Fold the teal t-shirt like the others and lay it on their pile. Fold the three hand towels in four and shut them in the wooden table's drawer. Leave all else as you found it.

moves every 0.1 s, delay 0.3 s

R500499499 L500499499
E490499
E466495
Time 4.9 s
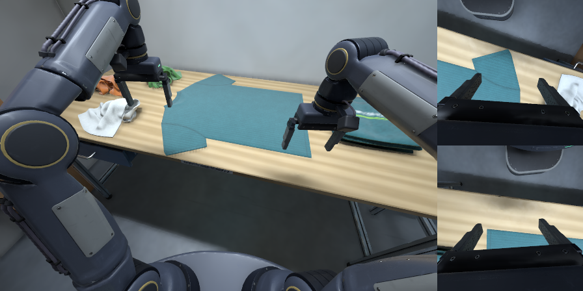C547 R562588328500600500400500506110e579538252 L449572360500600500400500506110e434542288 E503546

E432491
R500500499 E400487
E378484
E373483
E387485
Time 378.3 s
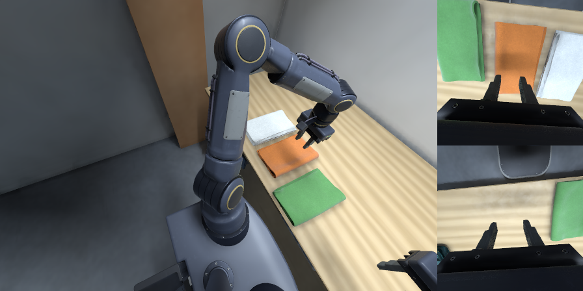C558 R603628229499600500464500593050e552530185 L586638335500600500463500593035e515545334 E568557

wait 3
R499499499
R499495499e500495500 L499495499e500497502
R499487499e500487500 L499487499e500489502
R499480499e500481500 L499479500e500481501
R499476499e499479499 L499475500e500478499
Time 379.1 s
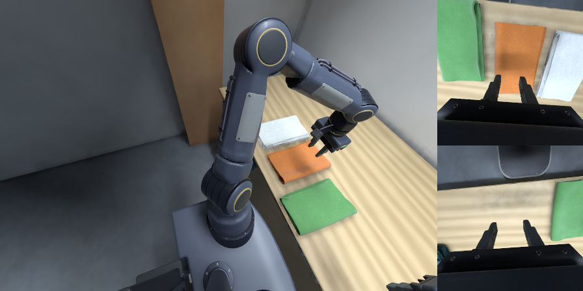C558 R602628223499600500470500595050e549530182 L592638329500600500469500595035e521546333 E572557

R499474500e499479498 L499474500e499478499
R499476500e500479499 L499476499e500479500
R499483499e501479503 L499483499e502481502
R499492499e501485505 L499492499e503488502
hold
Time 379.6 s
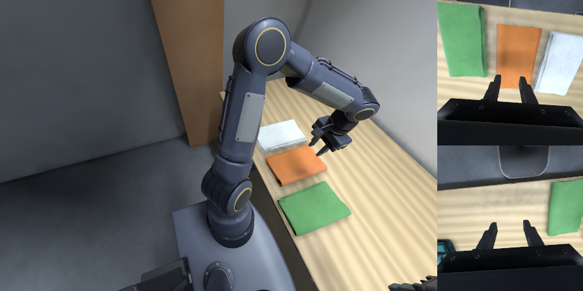C558 R602627222499600500470500595050e548529181 L592637329500600500469500595035e520544333 E572557

hold
R500499499500500499500
hold
hold
B500501504
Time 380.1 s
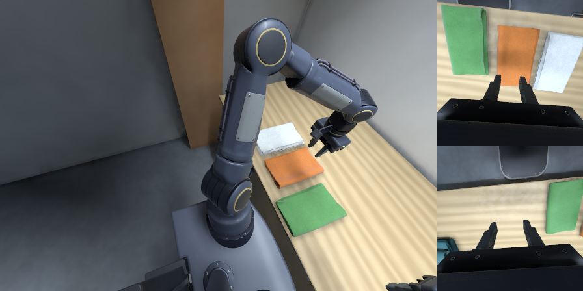C558 R602629223499600500470500595050e549530182 L592639329500600500469500595035e521546334 E572557

B501502512
B503504521
B504506530
B504509538
R498499500 B504510547
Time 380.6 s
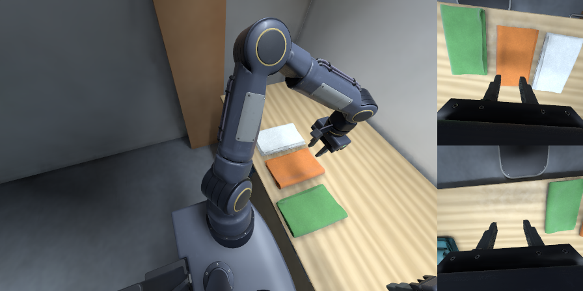C558 R602629223500600500470500595050e549530182 L592638329500600500469500595035e520546334 E572557

B505512555
B506513562
B507514567
B508515573
B508516576
